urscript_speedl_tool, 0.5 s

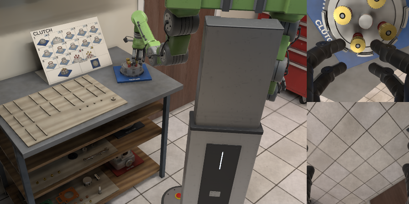R 633 891 1521, 0 100 0, -100 0 6, 126, tips 18 -74 147, 18 74 147, -18 74 147, -18 -74 147. L -54 879 1744, 0 100 -1, 23 1 97, 31, tips 18 23 146, 18 -24 146, -18 -24 146, -18 24 146. Base. Camera 976, 2 55 83, 100 -3 0

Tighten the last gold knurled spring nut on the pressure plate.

speedl(in_tool([0.000, 0.000, 0.000, 0.00, 0.00, 0.00]), a=5) # right
rq_move(0) # right
set_thumb([0.000, 0.000, 0.000]) # right
set_index([0.000, 0.000, 0.000]) # right
set_middle([0.000, 0.000, 0.000]) # right
set_ring([0.000, 0.000, 0.000]) # right
speedl(in_tool([0.001, -0.001, 0.001, 0.00, 0.00, 0.00]), a=5) # left
rq_move(213) # left
set_thumb([0.000, -0.013, 0.000]) # left
set_index([0.000, 0.014, -0.001]) # left
set_middle([0.000, 0.012, 0.000]) # left
set_ring([0.000, -0.013, 0.001]) # left
set_base([0.000, 0.000, 0.000])
